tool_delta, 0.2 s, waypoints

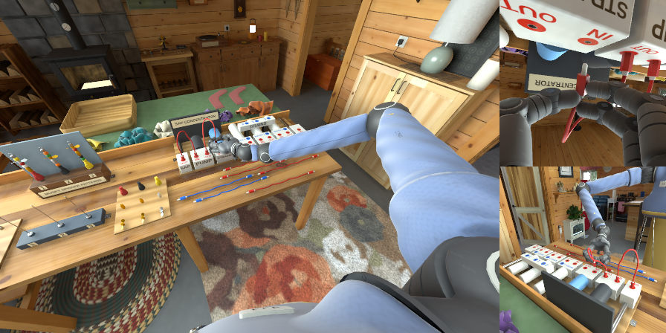R -186 619 807, -66 28 70, -71 8 -70, 0, tips 0 -15 160, 15 13 160, -15 2 159. Base. Head -16 46. Camera 762, 0 71 70, 100 0 0

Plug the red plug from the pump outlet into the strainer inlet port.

R502501499500494500499t500523483i500480489m500485489 B500500500
